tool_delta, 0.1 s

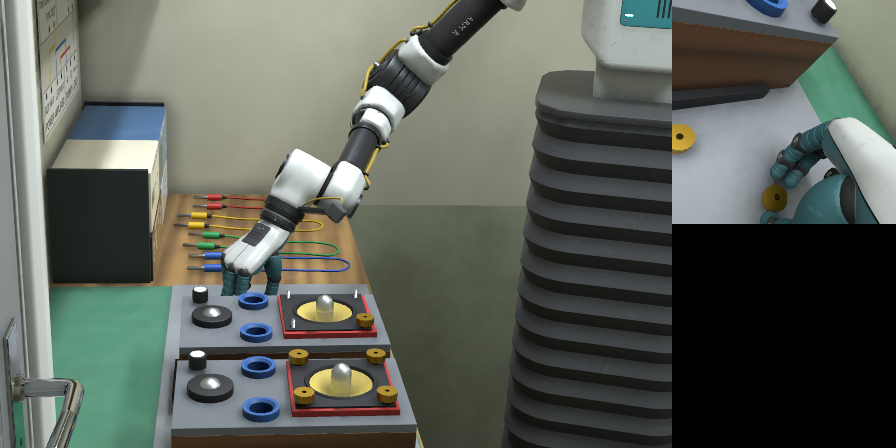R -101 672 1467, 0 100 0, -73 0 -68, 29, tips 15 25 124, 24 69 126, 6 69 126, -10 40 66, -22 39 59. Base. Camera 697, 1 34 94, 100 -4 0

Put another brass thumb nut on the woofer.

R500501504500500500499t500500500i500500500m500500500r500500500l500500500 B500500500
